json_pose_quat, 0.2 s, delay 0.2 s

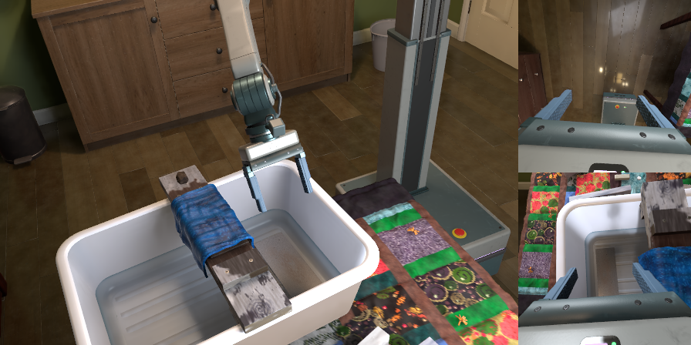R 447 -704 939, 50 5 -87, 11 -99 0, 94. L 724 239 1077, 0 0 -100, 0 -100 0, 110. Camera 1142 -966 1595, -75 23 -62, 36 93 -8
{"right": {"position": [0.447, -0.704, 0.939], "rotation": [0.012, -0.965, -0.054, -0.258], "gripper": 0.094}, "left": {"position": [0.724, 0.239, 1.077], "rotation": [0.001, -1.000, 0.000, 0.001], "gripper": 0.110}}

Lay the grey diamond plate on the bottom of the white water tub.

{"done": true}
